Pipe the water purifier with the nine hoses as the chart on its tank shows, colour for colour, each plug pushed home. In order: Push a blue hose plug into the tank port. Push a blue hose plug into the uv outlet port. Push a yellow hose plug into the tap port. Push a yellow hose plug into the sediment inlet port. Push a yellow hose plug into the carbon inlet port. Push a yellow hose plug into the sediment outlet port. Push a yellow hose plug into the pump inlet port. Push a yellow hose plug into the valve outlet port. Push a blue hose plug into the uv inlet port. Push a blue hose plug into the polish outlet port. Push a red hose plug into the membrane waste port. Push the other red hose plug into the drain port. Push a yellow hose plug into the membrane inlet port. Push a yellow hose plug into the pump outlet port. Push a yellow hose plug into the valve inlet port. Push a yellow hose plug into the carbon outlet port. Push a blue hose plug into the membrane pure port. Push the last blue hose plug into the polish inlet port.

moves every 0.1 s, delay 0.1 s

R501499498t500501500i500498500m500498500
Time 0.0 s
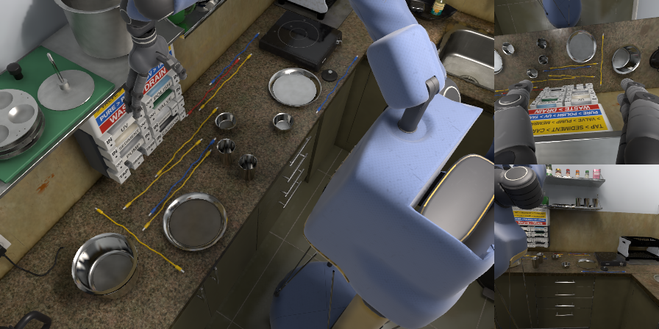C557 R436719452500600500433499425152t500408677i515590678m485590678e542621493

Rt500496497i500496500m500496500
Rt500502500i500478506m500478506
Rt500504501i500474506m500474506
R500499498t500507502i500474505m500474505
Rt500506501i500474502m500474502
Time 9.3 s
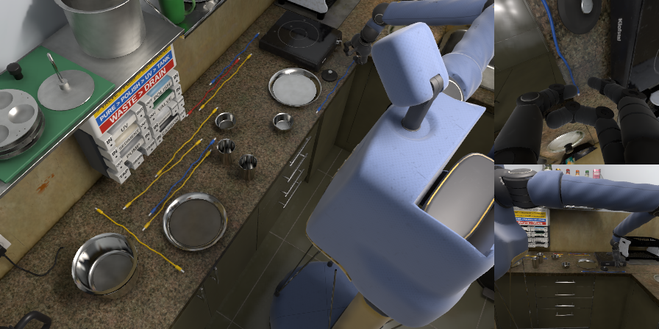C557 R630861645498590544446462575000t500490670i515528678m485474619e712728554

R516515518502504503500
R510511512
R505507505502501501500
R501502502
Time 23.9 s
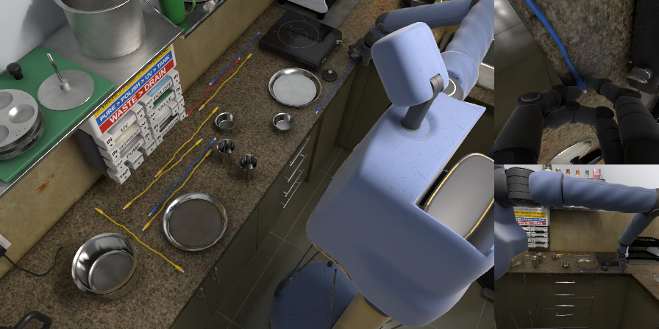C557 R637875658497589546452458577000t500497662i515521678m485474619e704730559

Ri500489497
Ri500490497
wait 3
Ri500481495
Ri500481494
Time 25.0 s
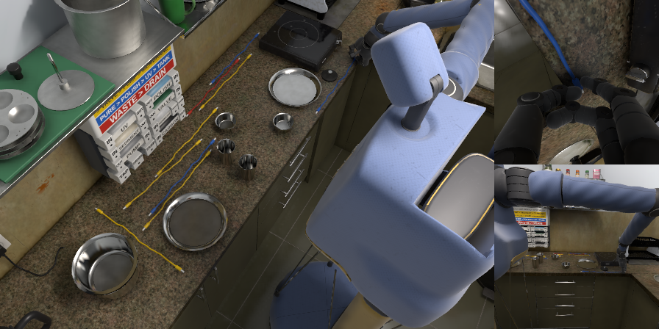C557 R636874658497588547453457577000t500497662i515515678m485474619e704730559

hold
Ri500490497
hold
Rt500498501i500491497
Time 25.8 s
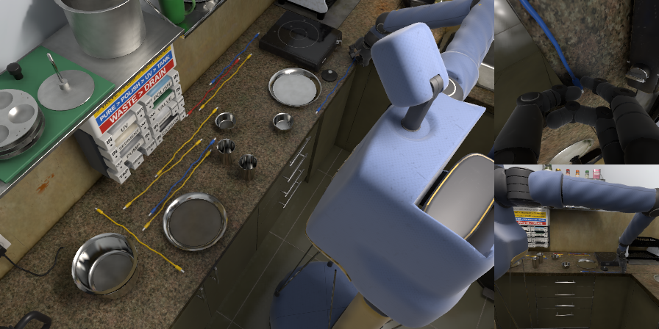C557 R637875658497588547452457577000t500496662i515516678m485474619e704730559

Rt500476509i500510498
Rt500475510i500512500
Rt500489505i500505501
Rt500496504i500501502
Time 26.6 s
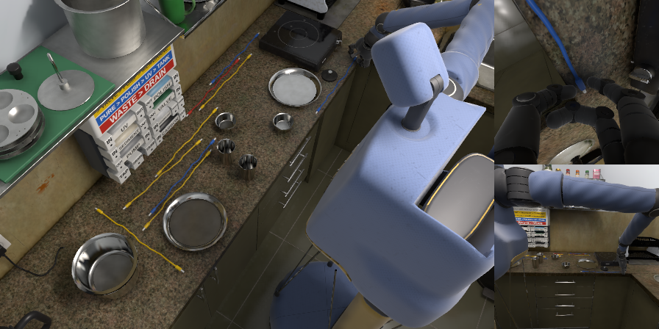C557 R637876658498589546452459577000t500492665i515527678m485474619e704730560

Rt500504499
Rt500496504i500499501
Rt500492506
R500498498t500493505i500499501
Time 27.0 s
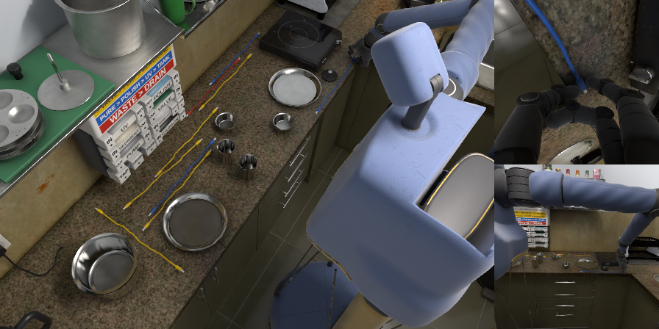C557 R637875658497589546452458577000t500492667i515526678m485474619e704730560

R500498499t500494503
Rt500492502
Rt500491500i500501500
R501499498t500491498i500501499
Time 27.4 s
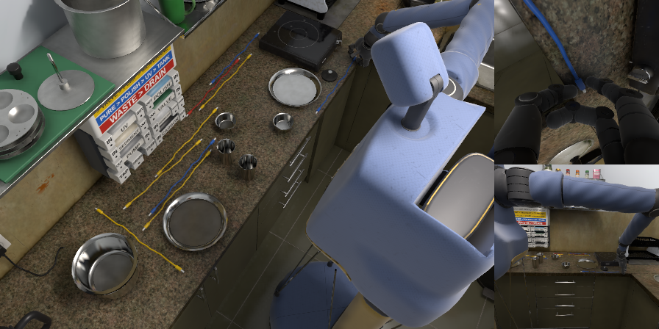C557 R637875658498589546452458577000t500489666i515526679m485474619e704730560

Rt500493498
Rt500493499i500497500
Rt500498503i500483497
Rt500508504i500483497
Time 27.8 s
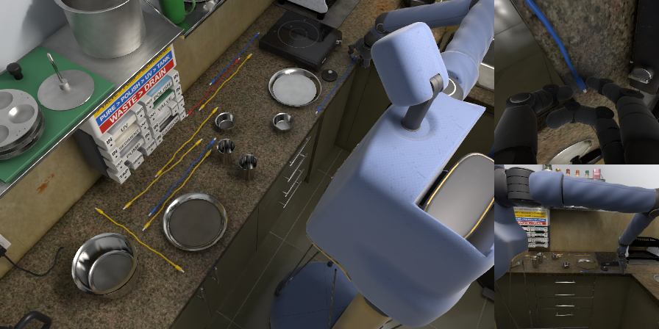C557 R637875658498589546452458577000t500483664i515523678m485474619e704730560

Ri500482496
Ri500482494
Ri500481493
hold
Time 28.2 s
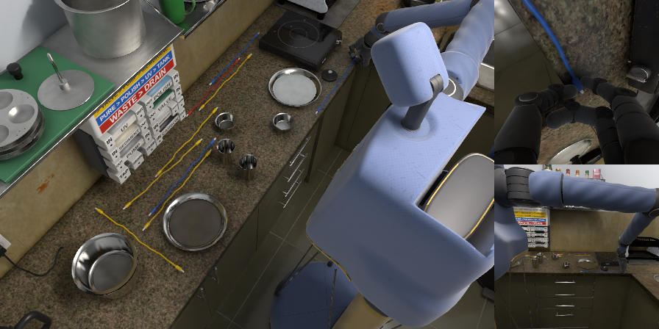C557 R637874658497588547452458577000t500489668i515514677m485474619e704730559

hold
Ri500485494
Rt500503498
hold
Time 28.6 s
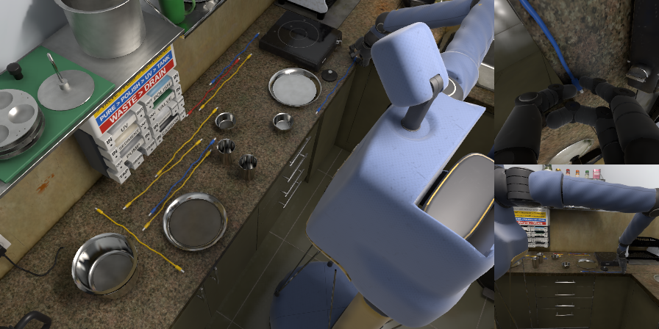C557 R637874658497588547452458577000t500489669i515513677m485474619e704730559

Ri500486495
hold
Rt500502499i500483496
Ri500480492
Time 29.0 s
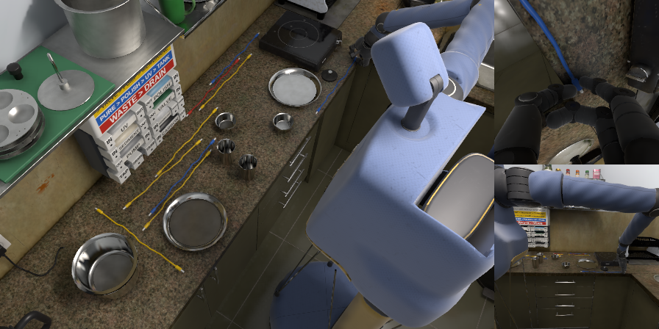C557 R637874658497588547452458577000t500489669i515513677m485474619e704730559

Ri500478490
Ri500478489
Ri500478489
Ri500479489
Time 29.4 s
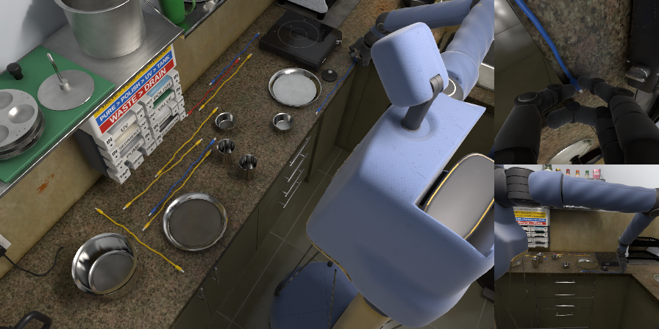C557 R637874658497588547453457577000t500487669i515510676m485474619e704730559

Ri500479489
Ri500479489
Ri500479489
hold
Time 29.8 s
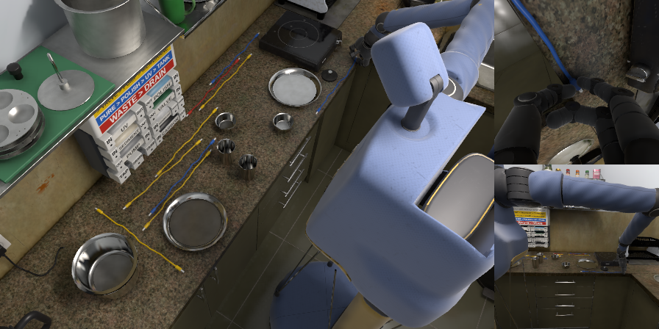C557 R637874658497588547452458577000t500487669i515509675m485474619e704730559

hold
hold
hold
R500498495500499499500
R497493492
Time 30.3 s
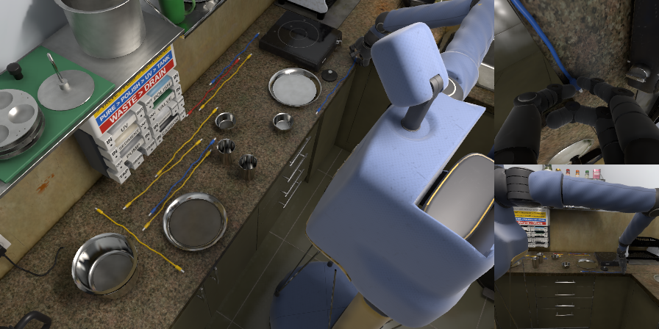C557 R637874658497589546452458577000t500487670i515508675m485474619e705730559

R491486488500498499500
R485480484500497500500i500498500
R482477481500496500500i500499501
R481476479499496500500
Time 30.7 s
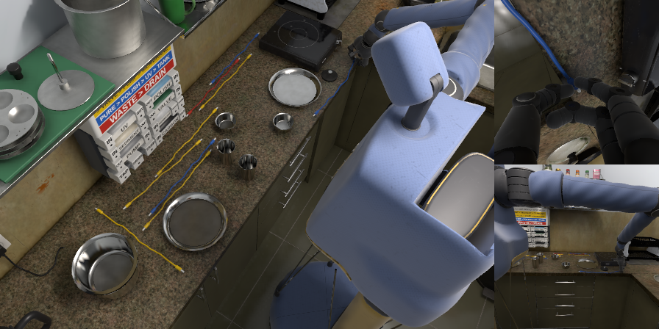C557 R632868652496589546449458575000t500485671i515506675m485474619e708729556

R477472476499495500500i500495499
R474470473500495500500i500492497
R470467469500494499500i500489495
R467466467500493499500
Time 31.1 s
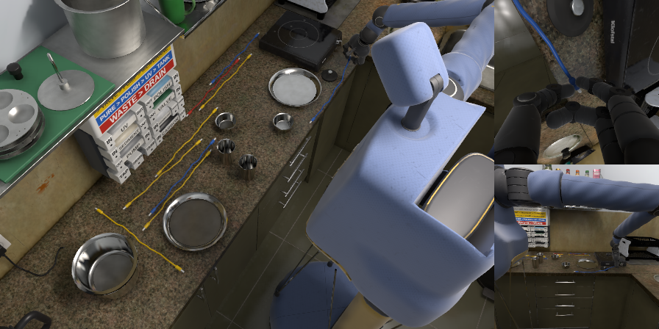C557 R621856641493589546443459571000t500485671i515507676m485474619e712728553

R466466466499493500500
R466467466499493500500
R465467466500493500500
R464467465500493499500
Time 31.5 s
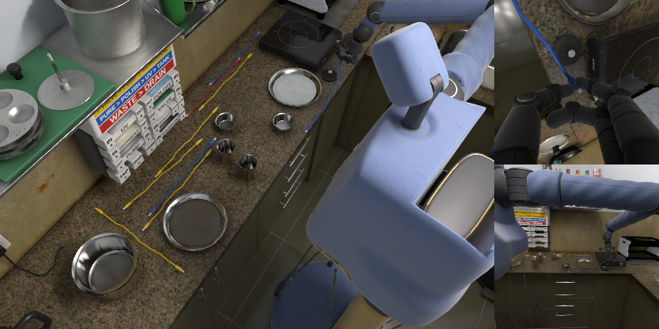C557 R606842627488589545436459565000t500485671i515506675m485474619e713727553

R465468465499493499500
R464468465499493500500
R464468465500492500500
R464469464500492500500
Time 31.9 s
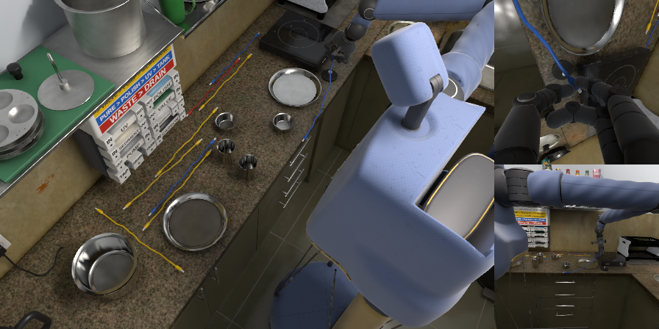C557 R591829613484589544429459557000t500485671i515506675m485474619e709726556

R464468464500493500500
R463468465500493499500
R464469465500493499500i500499499
R463469464500492500500i500498498e474487516
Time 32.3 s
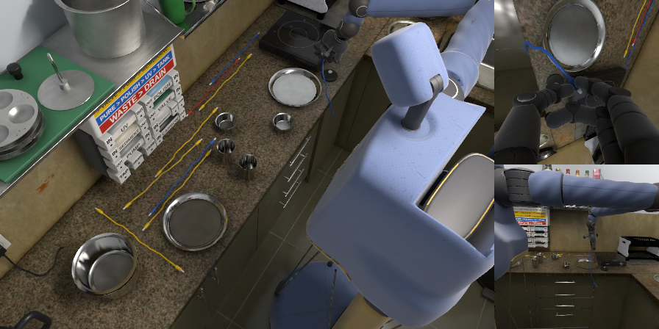C557 R576817599480588542423459549000t500485671i515505675m485474619e700724562

R464469464501493500500i500496497e473485516
R462466462501492500500i500493496e469483517
R462468462501492500500i500491495e466483517
R463469464501492500500i500489495e464485516
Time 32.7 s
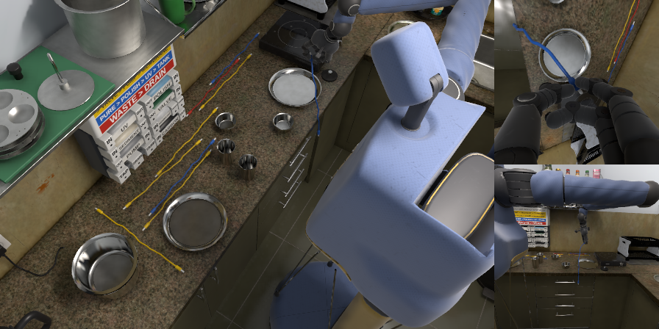C557 R561804584475587542418458539000t500485671i515506674m485474619e686716570

R464469464501493500500i500488495e464484515
R464470465501493500500e461481514
R464470464501493499500
R464469464501492499500
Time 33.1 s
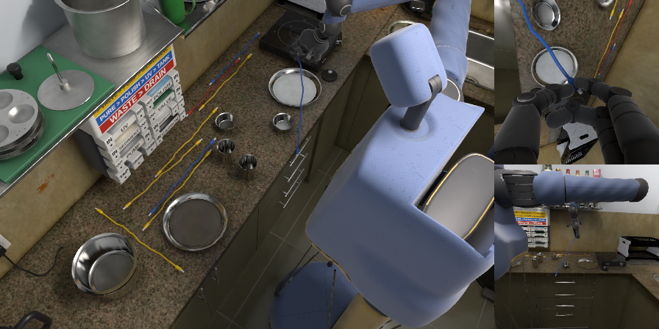C557 R546792570471587540415457530000t500484671i515504674m485474619e667708577

R464470463501492500500e458476508
R465470464501493500500e458469505
R467471466501493500500e461469502
R469474469501494500500e465471500
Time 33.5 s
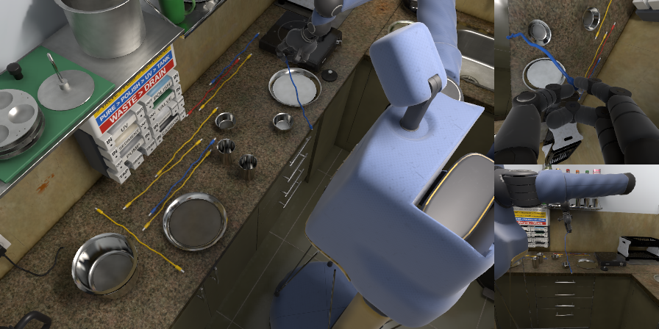C557 R531780555467586539412457519000t500484671i515504674m485474619e647694580

R475479475501495500500e474472497
R480482479501496501500e481471494
R484484482501496501500e487470492
R486487484501497500500e489472493
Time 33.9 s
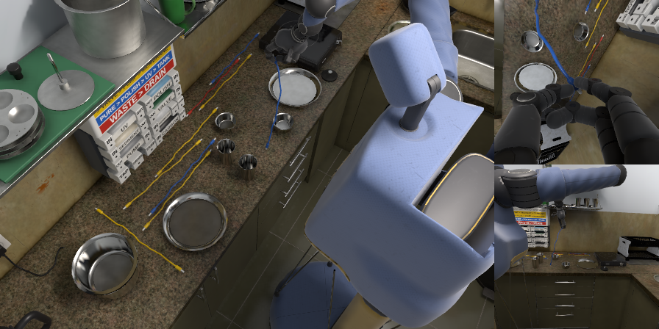C557 R522772547464585538411456513000t500484671i515504673m485474619e635680577

R489490488500498500500e493479493
R492493491500498500500e499486495
R497496495
hold
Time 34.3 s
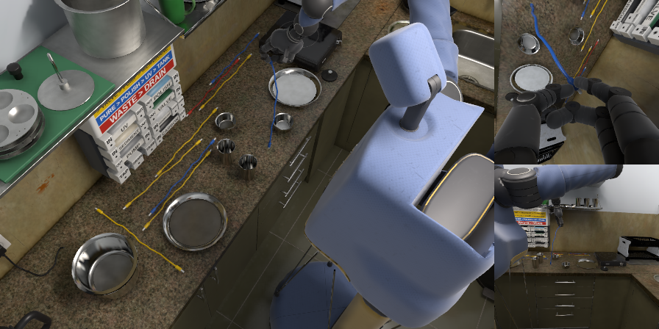C557 R518770543463585538411456510000t500484671i515504673m485474619e631671575

hold
R500498498
hold
hold
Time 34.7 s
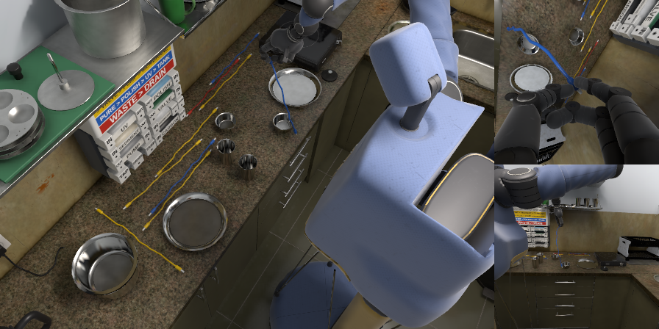C557 R518770543463585538411456510000t500484671i515504673m485474619e631671575

hold
R500499497
hold
hold
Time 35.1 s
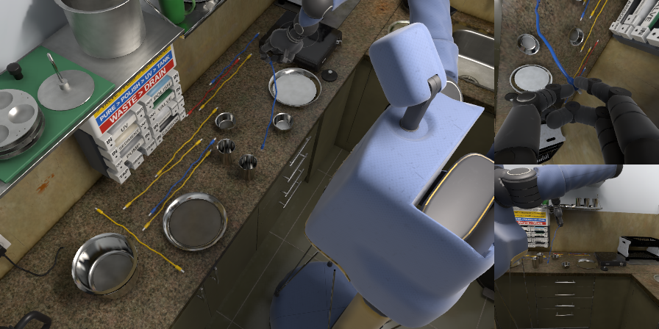C557 R518770543463585538411456510000t500484671i515504673m485474619e630671575

hold
B498500502
B489502513
B475504530
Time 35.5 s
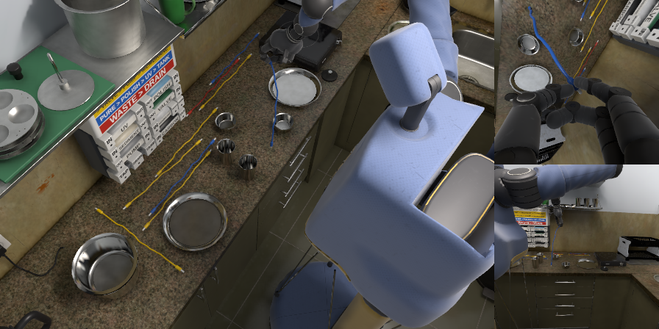C557 R517770541462585537411456509000t500484671i515504673m485474619e629671574

B463505545
B460505549
B465505542
B479504525
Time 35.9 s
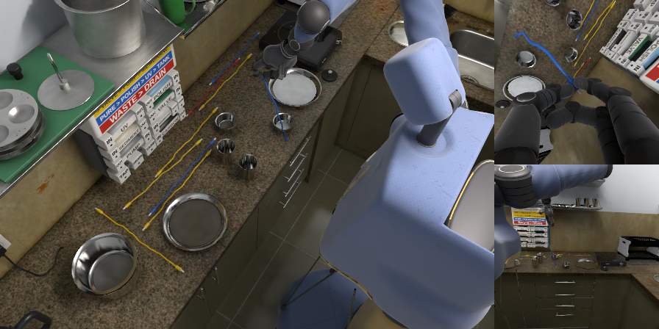C557 R509769516458585533410456497000t500484671i515504673m485474619e615671564

hold
hold
hold
hold
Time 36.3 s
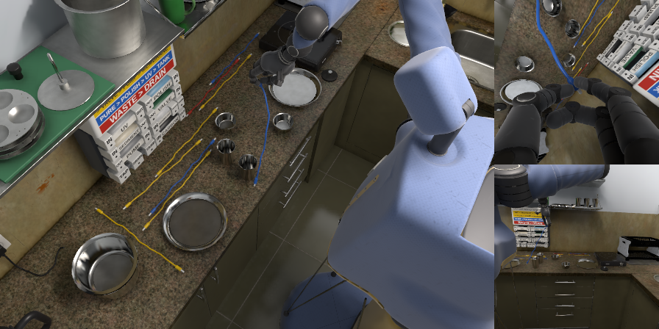C557 R507771516458585531410456497000t500484671i515504673m485474619e614672564

hold
hold
hold
hold
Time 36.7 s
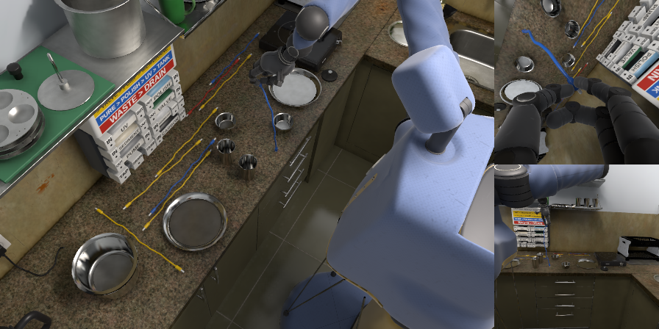C557 R508769514457585532410456496000t500484671i515504673m485474619e614671563

hold
hold
hold
hold
